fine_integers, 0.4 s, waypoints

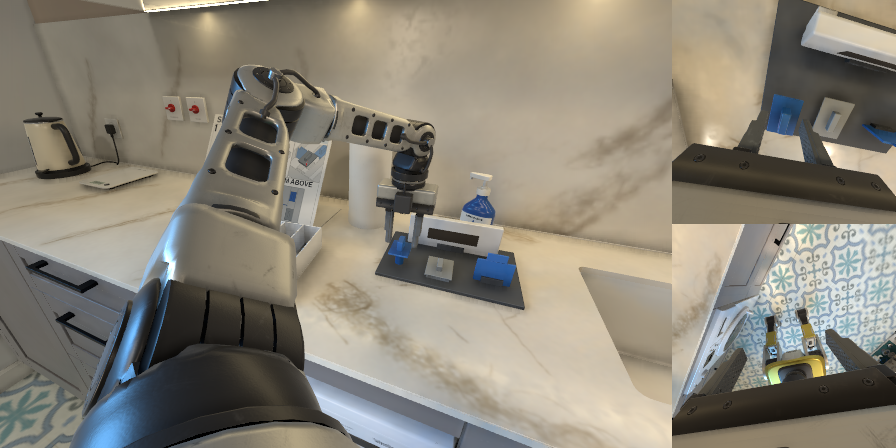R 278 -19 248, 0 0 -100, 0 -100 0, 110. L 414 549 70, 0 0 -100, 71 -70 0, 44. Head 68 27. Camera 75 85 388, 34 83 -45, 93 -38 0
27838,-1856,24816,-31395,9,-2,11000,41445,54895,6997,-28956,-12148,31,4444,11844,4708

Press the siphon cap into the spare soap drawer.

27832,-1844,24817,-31395,33,-2,11000,41497,54903,6165,-28971,-12139,9,4444,11843,4709
